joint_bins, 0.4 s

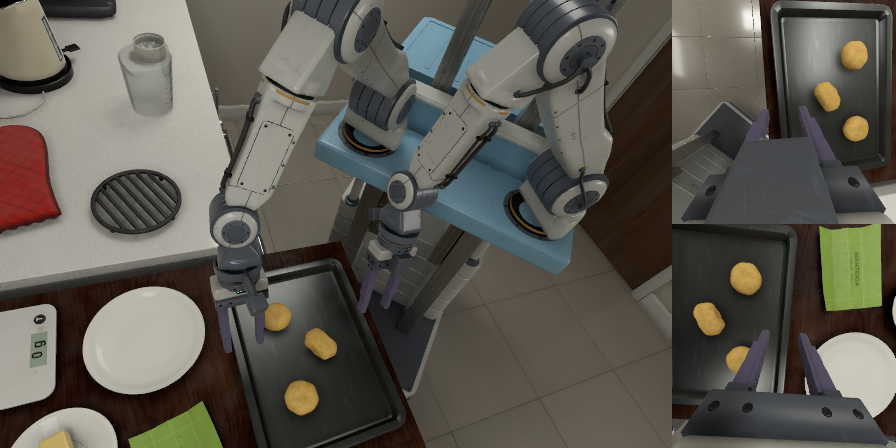R joints 10 40 112 47 23 81, 736 -191 74, 23 25 -94, 73 -69 0, 43. L joints -52 32 136 105 -22 -7, 552 -20 74, 35 13 -93, 72 -67 17, 43. Torso joints 824. Camera 1000 -50 787, -63 -12 -77, -42 89 20

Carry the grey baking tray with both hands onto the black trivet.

126 136 125 138 124 119 136 131 138 126 104 130 150 137 128
